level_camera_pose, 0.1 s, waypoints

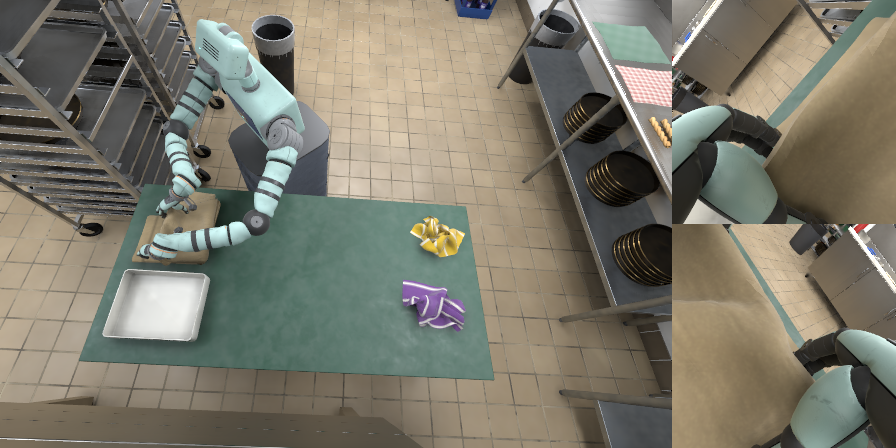R -566 1092 543, -7 100 -2, -96 -7 -28, 66, tips 12 -3 104, 18 76 105, 3 75 105. L -586 1090 368, -7 100 1, 99 7 -9, 61, tips 12 -3 105, 18 -76 106, 3 -76 105. Base. Camera 1147, 6 90 43, 100 -7 0
R358773386493600498404493472066t500500500i500500500m500500500 L354772342493600501599507491061t500500500i500500500m500500500 B500500500

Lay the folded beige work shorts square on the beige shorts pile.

R358769386493600498404493472065t500503500 L354768342492600500599508492060
